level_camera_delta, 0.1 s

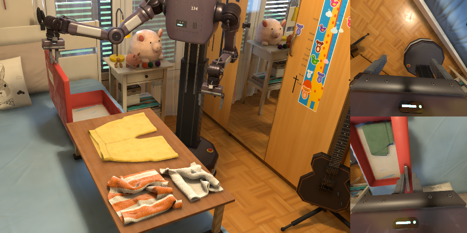R -615 751 1871, -5 100 -3, -88 -6 -47, 16. L 257 925 1789, 0 100 0, -94 0 33, 110. Base. Camera 1751, 3 49 87, 100 -6 0

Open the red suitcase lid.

R492500495499500501499 L500500500500500500500 B500500500
